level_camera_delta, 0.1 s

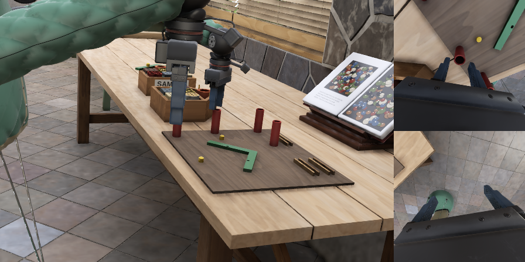R -12 234 867, 0 100 0, -1 0 -100, 110. L 101 423 1651, 0 100 0, -44 0 -90, 44. Camera 1310, 3 30 95, 100 -9 0

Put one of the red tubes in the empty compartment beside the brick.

R500500500500500500500 L500512500
